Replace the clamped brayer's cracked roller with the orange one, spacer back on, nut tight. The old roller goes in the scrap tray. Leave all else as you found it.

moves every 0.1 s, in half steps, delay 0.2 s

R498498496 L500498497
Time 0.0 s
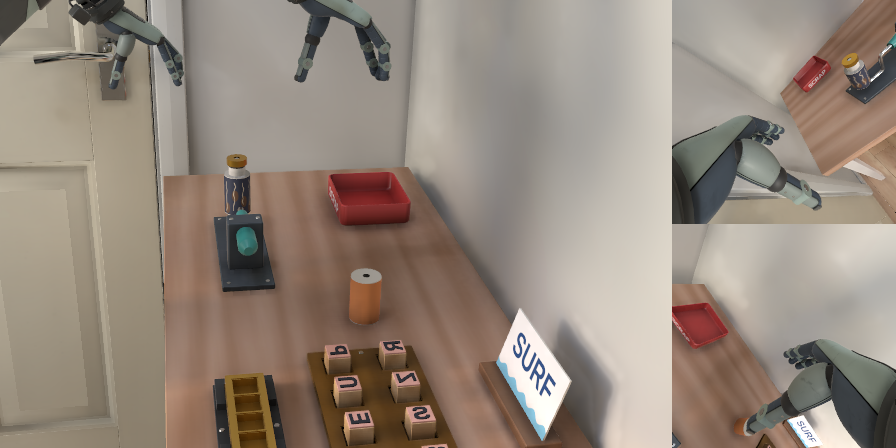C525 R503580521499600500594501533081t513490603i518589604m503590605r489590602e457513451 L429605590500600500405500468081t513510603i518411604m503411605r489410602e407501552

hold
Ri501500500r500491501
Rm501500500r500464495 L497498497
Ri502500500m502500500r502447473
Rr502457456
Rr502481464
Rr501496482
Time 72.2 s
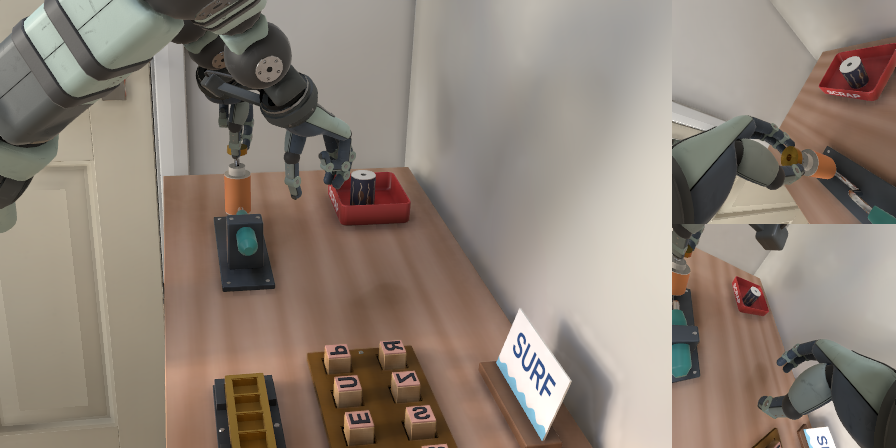C525 R497608499500600501573500569045t513510604i520568605m505568605r491533556e473530419 L468617553499600500491500400023t512479604i520444606m505443605r491464547e417527537

R496498502 L497498503
R495498503 L495498503
L495498503
hold
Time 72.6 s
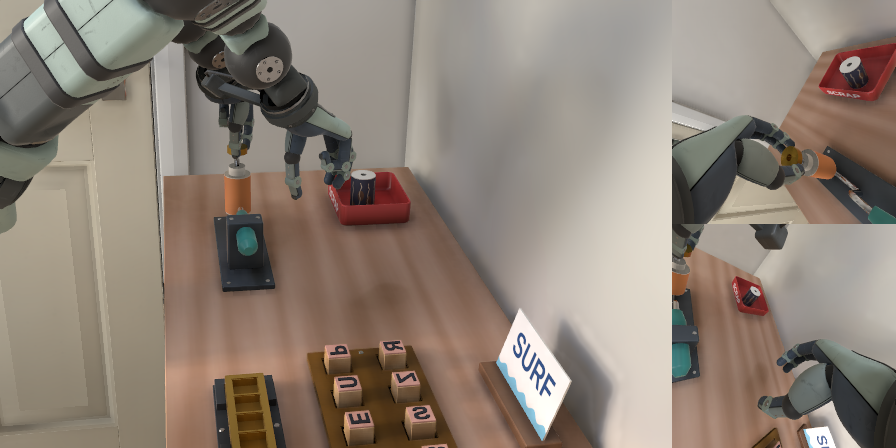C525 R497608499500600501573500569045t513510604i520568605m505568605r491533556e473529420 L468617554499600500491500400023t512479604i520444606m505443605r491464547e417527537

hold
hold
L497502500
L496506502
L496510502
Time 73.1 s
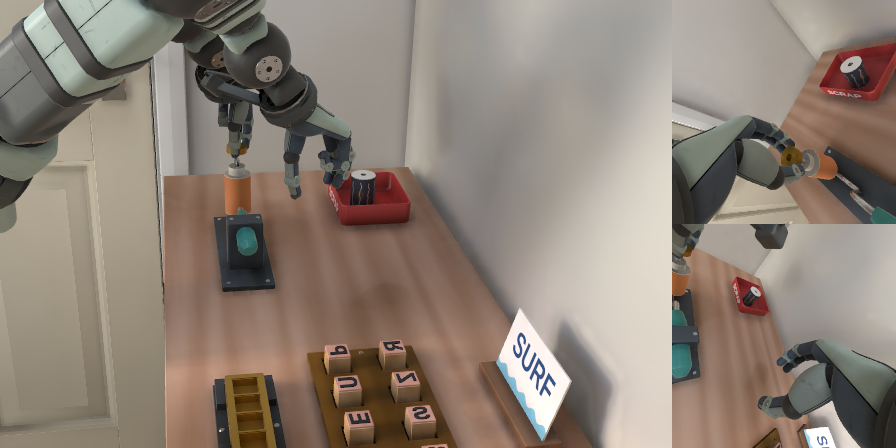C525 R497608499500600501573500569045t513510604i520568605m505568605r491533556e473529420 L468617554499600500491500400023t512479604i520444606m505443605r491464547e417527537

L496510502
L497510500
L497510500
L497510500
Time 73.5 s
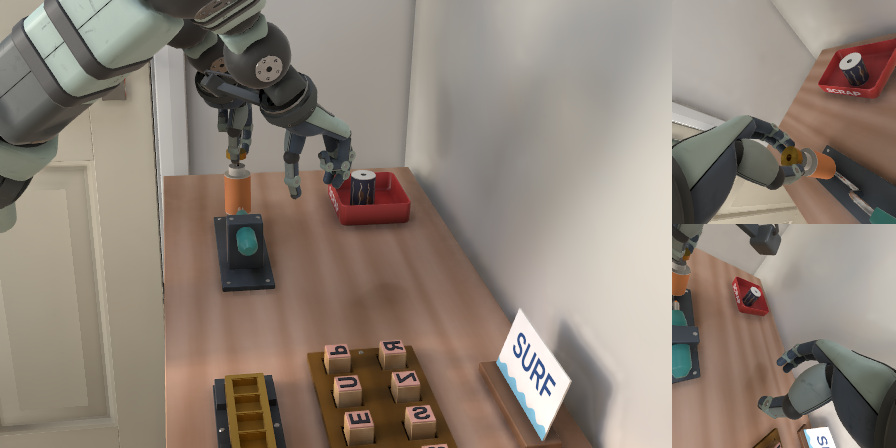C525 R497608499500600501573500569045t513510604i520568605m505568605r491533556e473529420 L468619554499600500491500400023t512479604i520444606m505443605r491464547e417528538

L497506500
hold
L496502499
hold
hold
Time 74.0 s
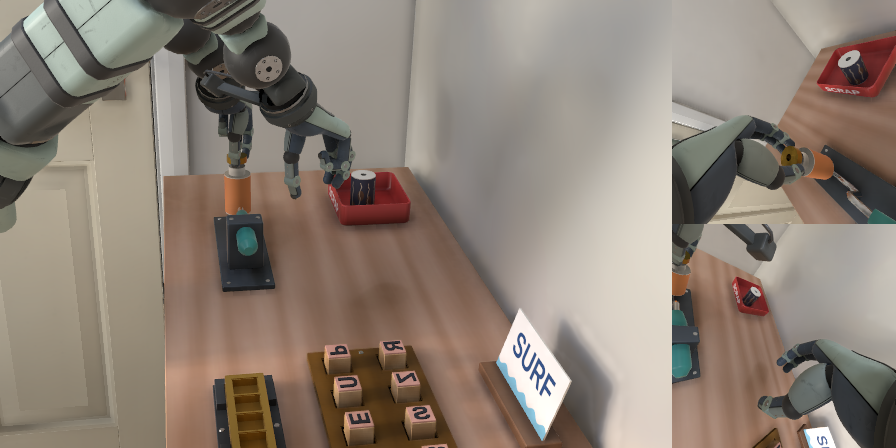C525 R497608499500600501573500569045t513510604i520568605m505568605r491533556e473529420 L468621554500600501491500400023t512479604i520444606m505443605r491464547e418529538

L496500499500512500500t502476492i498512496m500513495
L497500497498534499500t504467486i498516494m500518492e487488523
L496498499498564499500t503467485
L496498499500592500500t504467485i498518493m498520491
L494498498500606500500t504468486i497516494m497519492
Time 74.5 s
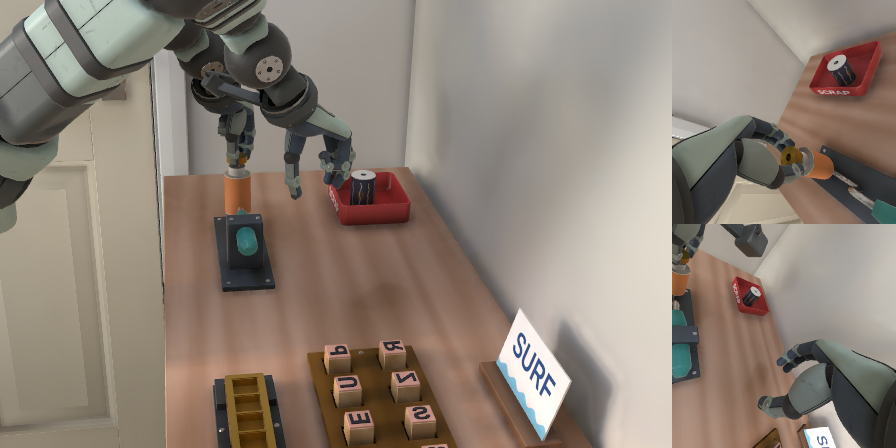C525 R497608499500600501573500569045t513510604i520568605m505568605r491533556e473529420 L468621554500600500466500406021t512478604i520445605m507443605r491464547e415525542

L493498499498606499500t503470488i497515495m499518493
L493498502498606499500t501475491i497512496m502517493e434492596
L493500502500610500500t500477492m501515494e439494571
R497498500 L493498502500612500500t499480494i497510497m500514495e453504557
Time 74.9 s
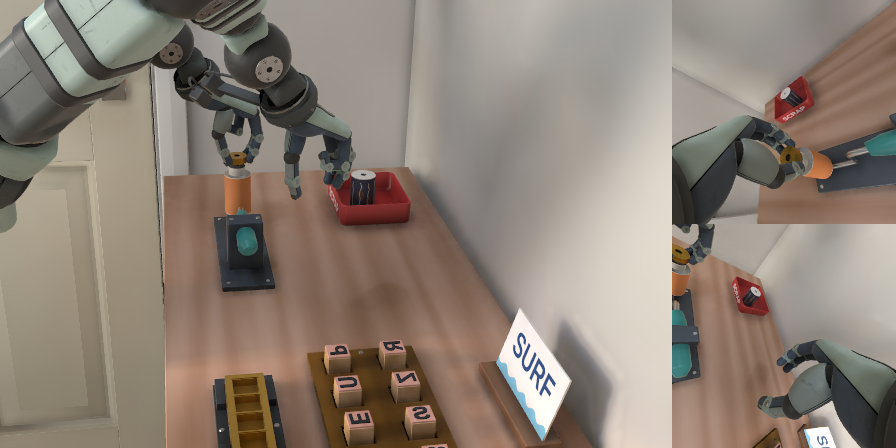C525 R497608499500600501573500569045t513510604i520568605m505568605r491533556e473529420 L468621553500600500414500449020t514477604i521446605m504443605r491464547e405521555

L493498502500612500500t499482494i498509497m500512495
L493500505500614500500t499484495i498508497
L495498506498614499500t500485496i499507498m500511496
L496498507497614500500t500482494i498509497m500513495
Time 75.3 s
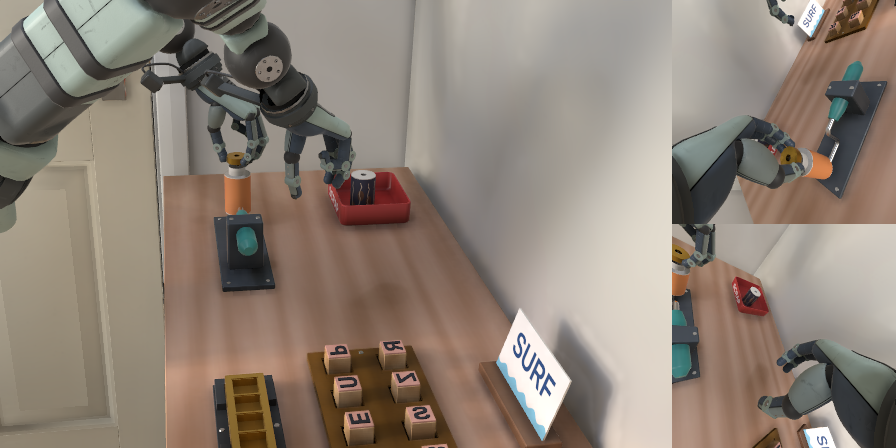C525 R497608499500600501573500569045t513510604i520568605m505568605r491533556e473529420 L467621553500600501404500528021t513478604i520445605m505443606r491464547e395522569

L498498506500612500500t501477492i498512497m500515494
L498498506500612500500t501476491i498512496
L499498507500614500500t501475491i497513496m499516493
L501498506502600501500t500487496i498506498m500508497
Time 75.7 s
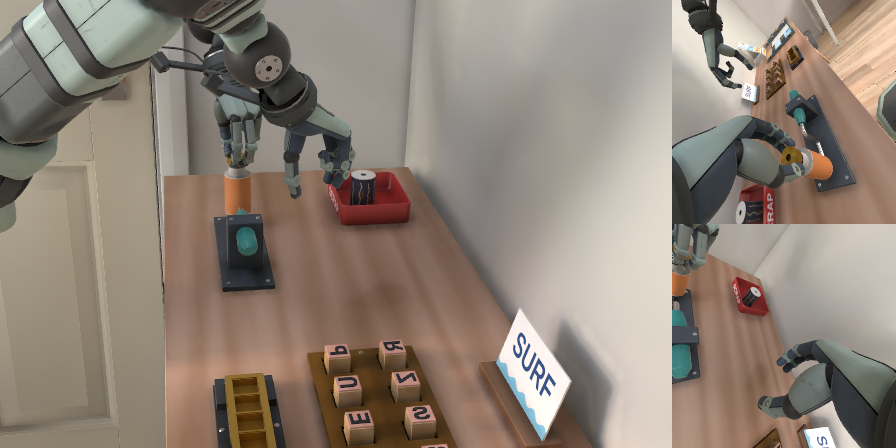C525 R497608499500600501573500569045t513510604i520568605m505568605r491533556e473529420 L467621554501600499467501594021t513478604i521445605m506443605r491464547e402533575

L501498506502574501500t500501500i500499500m500501500
L500498503502546501500m501500500
L499498502502520501500t499501500m501500500
L497498503502494501500t499501500i499500500m500500499
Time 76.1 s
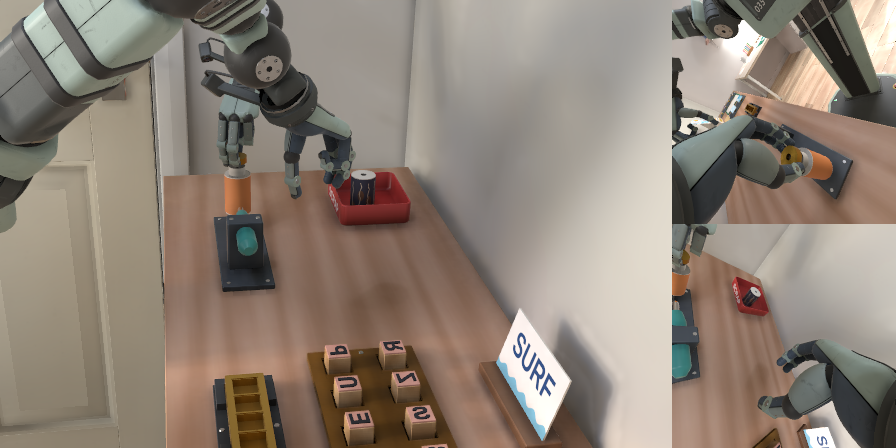C525 R497608499500600501573500569045t513510604i520568605m505568605r491533556e473529420 L467621554500600499523501597024t514479604i521443606m505441606r491464547e413541571

L497498503500468500500t499501500m500499500
L497498500500440500500t499505500i499495500m500496500
L496500499500412500500t500508500i499491499m500492499r500501504
L497500497500394500500t500507500i499491499m500493499r501502505
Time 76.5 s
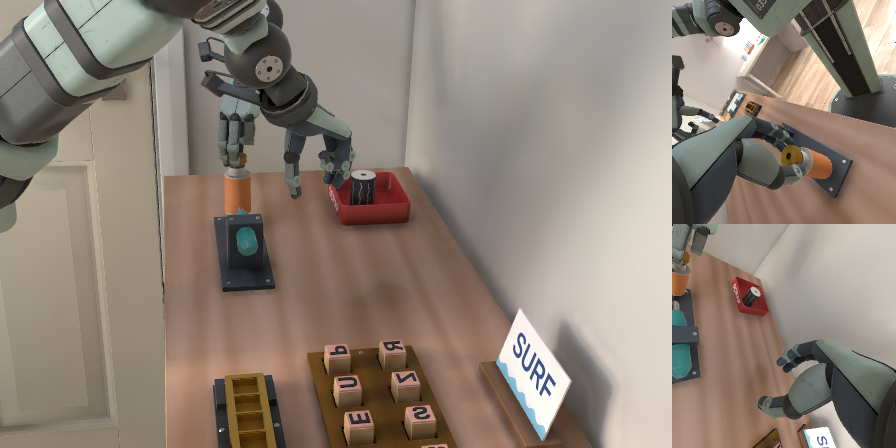C525 R497608499500600501573500569045t513510604i520568605m505568605r491533556e473529420 L467621555500600500502500600028t513481604i520441606m505439606r491464547e409538573

L497498497500388500500t500504500i500496500m500498500r501502506
L497498497502388501500m500501500r500501504e448460504
L498498496503388500500r500500503
L501498496501390498500i500501500r500500502
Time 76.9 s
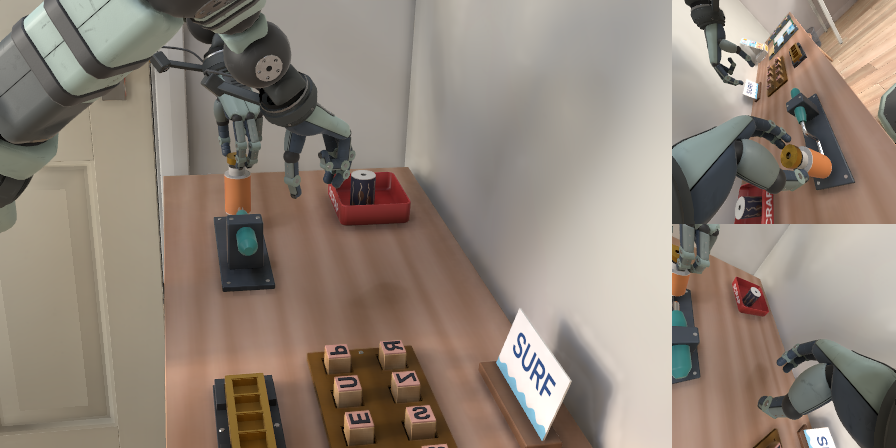C525 R497608499500600501573500569045t513510604i520568605m505568605r491533556e473529420 L467621554499600499436500577041t513487604i520433605m505433605r492466553e399530575

L503498497501390498500
L501498498500388500500e529468428
L501500498500392500500e541490441
L501500498501392498500e554506444
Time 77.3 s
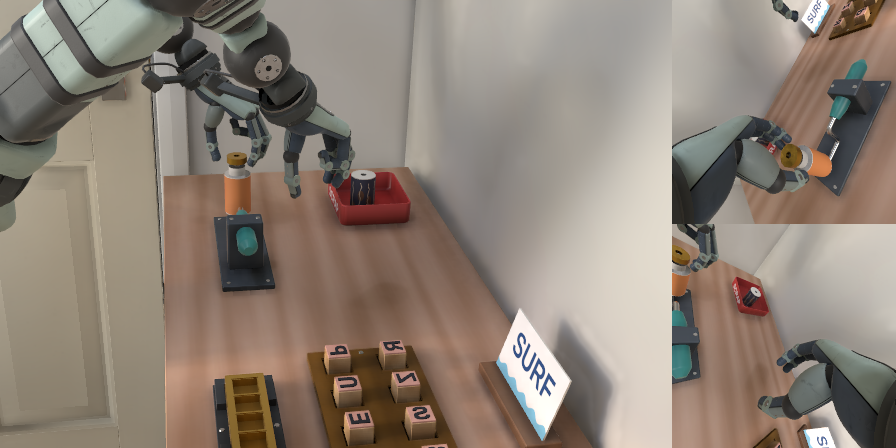C525 R497608499500600500573500569045t513510604i520568605m505568605r491533556e473529420 L467621554499600500400499494041t513487604i520434605m505434605r492466555e396520565

L501498498501392498500
L503496500500392500500t500497500i500503500m500503500
L501498498500390500500t500495500i500505500m500506500
L500500497500396500500i500505500m500505500
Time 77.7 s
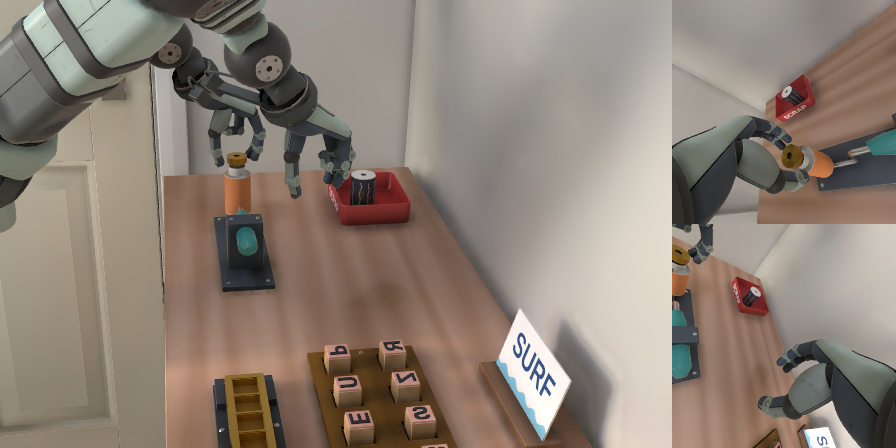C525 R497608499500600500573500569045t513510604i520568605m505568605r491533556e473529420 L468621554500600500434500425040t513487604i520435605m505435605r492466555e408521549

L500500500500420500500t500496500i500505500m500505500
L499500502500448500500t500496500i500505500m500503500
L496500502500474500500t500496500i500505500m500501500
L494498501500500500500t500496500i500503500m500499500
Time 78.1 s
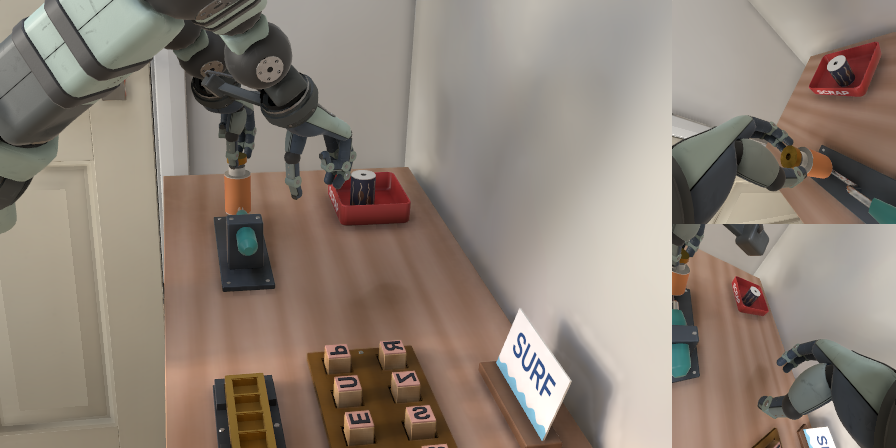C525 R497608499500600501573500569045t513510604i520568605m505568605r491533556e473529420 L468621554500600500488500401029t513482604i520441605m505439606r492466555e417528537

L496498499500528500500t500494499i499503499m500504499
L496498499500556500500t501483495i498509497m500510497r500500498e476480532
L494500501500584500500t502475490i498515495m499515494
L494500501498602499500t501478492i499513496m499513495r500500497
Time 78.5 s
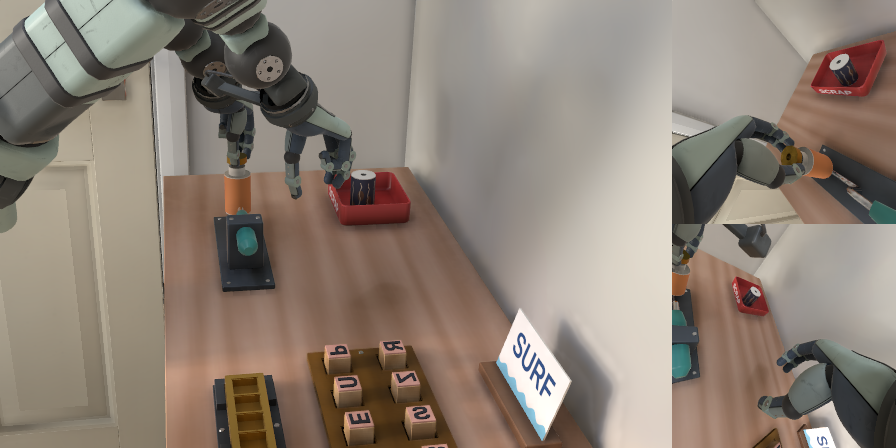C525 R497608499500600501573500569045t513510604i520568605m505568605r491533556e473529420 L468621554500600500477500403024t513478604i520442605m505440605r492466555e417527538

L493498502498610499500t501476491i498513496m499513495
L493500502498610499500t501474489i498514495m500514494r500500498
L493500502500606500500t501476490i498513496m500513495r500500498e442492574
L493500505500608500500t500480493i499511497m501511496r500500498e451498556
